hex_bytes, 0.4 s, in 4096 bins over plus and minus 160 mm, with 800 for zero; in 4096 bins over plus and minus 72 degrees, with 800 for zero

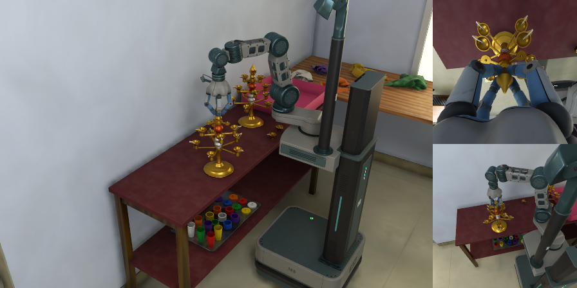R 7 949 1897, 0 100 0, 100 0 5, 18, tips 0 -18 156, 18 0 157, 0 19 157, -19 0 157. Base. Camera 1273, 0 51 86, 100 0 0

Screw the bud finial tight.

8007F88027FA7FDD16FAB8007F480580680080D80080F80E800800800800800800
